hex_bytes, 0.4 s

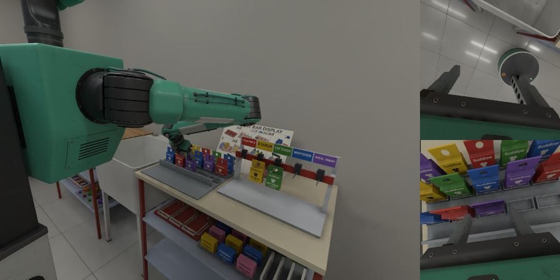R -100 374 957, 34 82 46, 81 0 -59, 70. L -753 106 1044, 0 100 0, 92 0 -38, 110. Base. Camera 481, 2 28 96, 100 -6 0

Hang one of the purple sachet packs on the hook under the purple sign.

8057FB99B80E80680B5C4800800800800800800000800800800
